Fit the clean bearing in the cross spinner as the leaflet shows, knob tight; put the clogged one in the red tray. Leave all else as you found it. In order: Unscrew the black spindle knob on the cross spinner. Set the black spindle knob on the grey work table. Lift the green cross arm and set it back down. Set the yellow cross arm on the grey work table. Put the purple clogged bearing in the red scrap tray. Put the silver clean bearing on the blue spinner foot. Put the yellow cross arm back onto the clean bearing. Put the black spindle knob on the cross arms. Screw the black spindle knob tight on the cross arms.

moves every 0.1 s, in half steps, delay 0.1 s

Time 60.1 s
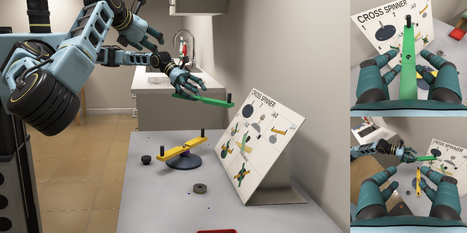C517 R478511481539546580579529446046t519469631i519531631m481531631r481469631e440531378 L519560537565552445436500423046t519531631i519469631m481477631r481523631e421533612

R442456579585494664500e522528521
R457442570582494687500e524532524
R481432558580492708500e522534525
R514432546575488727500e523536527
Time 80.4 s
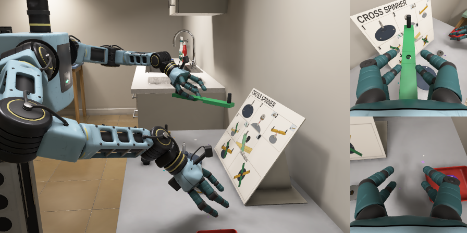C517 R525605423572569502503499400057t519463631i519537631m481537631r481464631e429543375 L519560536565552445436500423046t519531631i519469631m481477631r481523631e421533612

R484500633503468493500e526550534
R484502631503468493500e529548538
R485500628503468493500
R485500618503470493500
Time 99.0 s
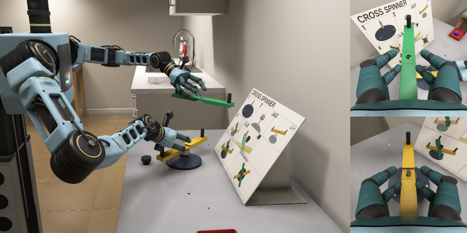C517 R503602509555551566577500436046t519469631i519531631m481522631r481477631e444567402 L519560537565552445436500423046t519531631i519469631m481477631r481523631e421533613

hold
Rm500510500r500489500
hold
Rm500511500r500489500
Rm500509500r500493500
Rm500503500r500499500
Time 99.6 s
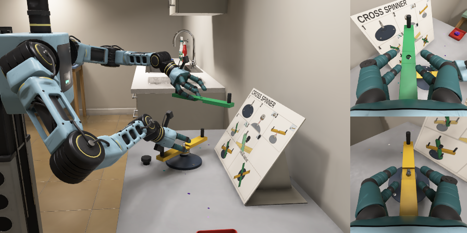C517 R503602509555551566577500436046t519469631i519531631m481529631r481470631e444567402 L519560537565552445436500423046t519531631i519469631m481477631r481523631e421533613

R500500500m500499500r500502500
hold
hold
hold
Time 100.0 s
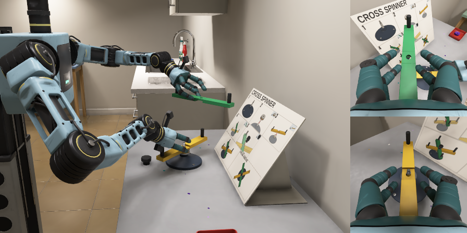C517 R503602509555551566577500436046t519469631i519531631m481532631r481468631e444567402 L519560537565552445436500423046t519531631i519469631m481477631r481523631e421533612

R498478498m500499500
R497456494
R496432478e514464473
R497422460e511450458 L495502497
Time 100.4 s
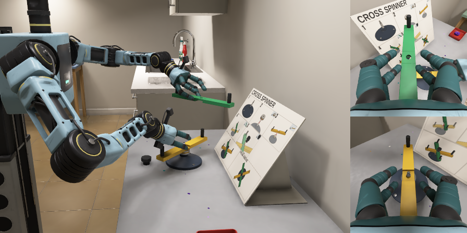C517 R503598509555551566577500436046t519469631i519531631m481532631r481468631e444566401 L519560537565552445436500423046t519531631i519469631m481477631r481523631e421533612

R497420434e500436437 L483524485
R496422416e487424423 L470550468
R496424403 L458574454
R495424399 L452588445502500498500
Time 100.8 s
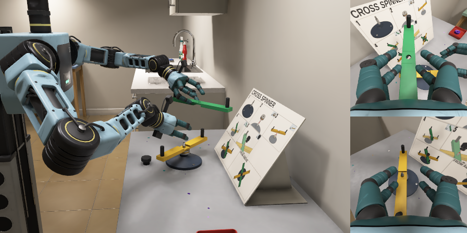C517 R502585498555551566577500436046t519469631i519531631m481532631r481469631e444557392 L516565534566552445436500423046t519531631i519469631m481477631r481523631e421535612

R497424397 L448594444
R495426399 L448594444
R497430407 L446594444e494562477
R496438417 L449590448
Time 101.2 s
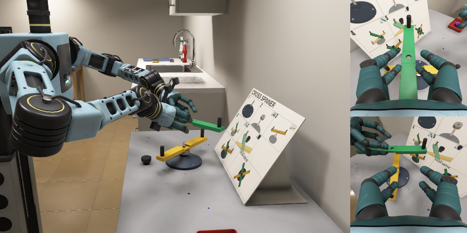C517 R502574483555551566577500436046t519469631i519531631m481531631r481469631e437540378 L509579526566551445436501423046t519531631i519469631m481477631r481523631e420543610

R497456444 L461576460
L475558474
L486540488
R500498500 L493524495
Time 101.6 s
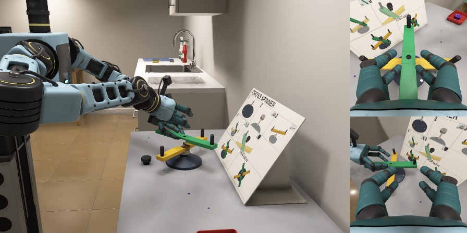C517 R501566472555551566577500436046t519469631i519531631m481532631r481469631e429529372 L503593518566551445436501423046t519531631i519469631m481477631r481523631e418553607

L496512501
hold
hold
hold
L496502503500498500500
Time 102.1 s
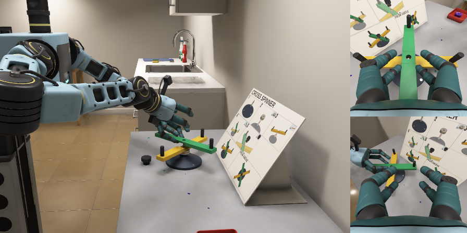C517 R502565472555551566577500436046t519469631i519531631m481531631r481469631e429529372 L502596518566551445436501423046t519531631i519469631m481477631r481523631e417555606

L496506503
L496512501
L496514501
L498514500
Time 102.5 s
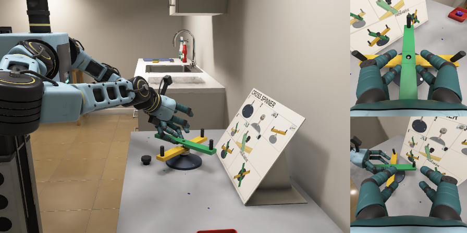C517 R502565472555551566577500436046t519469631i519531631m481531631r481469631e429529372 L502598518566551446436501423046t519531631i519469631m481477631r481523631e417556606

L498510498
hold
hold
hold
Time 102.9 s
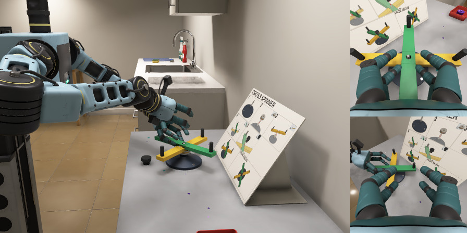C517 R502565472555551566577500436046t519469631i519531631m481531631r481469631e429529372 L502599518566551446437501423046t519531631i519469631m481477631r481523631e416557605

hold
L498500502
L498500502502498498500
L498502502
L498502500
L496504501500500500500
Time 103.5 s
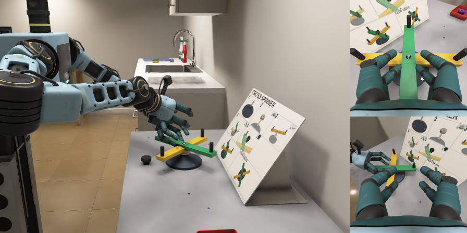C517 R502565472555551566577500436046t519469631i519531631m481531631r481469631e429529372 L502600518567551447437502422046t519531631i519469631m481477631r481523631e416557605

hold
L498502500
hold
L500500500
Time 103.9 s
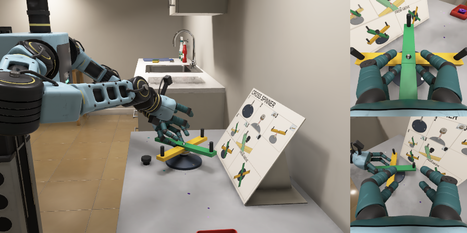C517 R502565472555551566577500436046t519469631i519531631m481531631r481469631e429529372 L502600518567551447437502422046t519531631i519469631m481477631r481523631e416558604

L500500502
L498500502
L496500501
hold
hold
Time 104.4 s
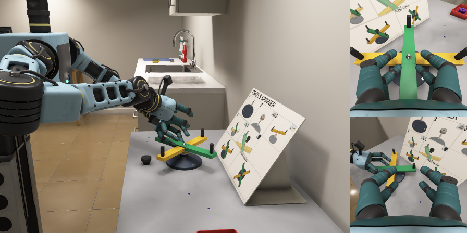C517 R502565472555551566577500436046t519469631i519531631m481531631r481469631e429529372 L502601518567552447437502422046t519531631i519469631m481477631r481523631e416558604

L498502500
L498504500
L498504500
L496504501
hold
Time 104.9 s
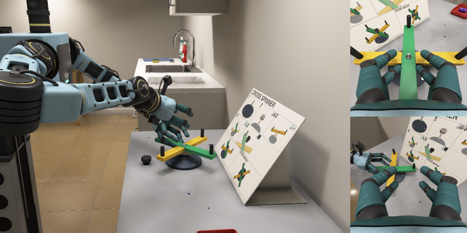C517 R502565472555551566577500436046t519469631i519531631m481531631r481469631e429529372 L502602518567552447437502422046t519531631i519469631m481477631r481523631e416558604

hold
hold
Lm500489500r500510500
hold
Lm500489500r500511500
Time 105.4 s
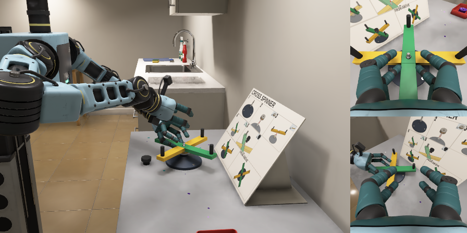C517 R502565472555551566577500436046t519469631i519531631m481531631r481469631e429529372 L502602518567551447437502422046t519531631i519469631m481477631r481523631e416559604

Lm500493500r500509500
Lm500499500r500502500
Lm500501500r500499500
Lm500502500
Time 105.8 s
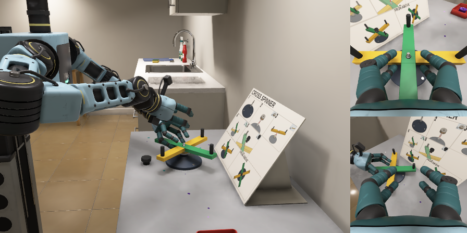C517 R502565472555551566577500436046t519469631i519531631m481531631r481469631e429529372 L502602518567552447437502422046t519531631i519469631m481467632r481533631e416559604

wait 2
L498476500r500499500
L494454499500500502500e510474512
L481440495505498507500e516466513
L466444490513494516500
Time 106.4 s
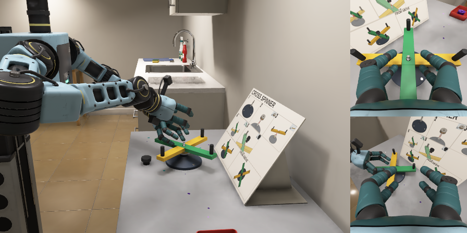C517 R502565472555551566577500436046t519469631i519531631m481531631r481469631e429529372 L502598518567552447437501422046t519531631i519469631m481468632r481532631e416557605

L455458485518492525500
L449472484524490532500
L444484483526490536500
L444494483527490538500
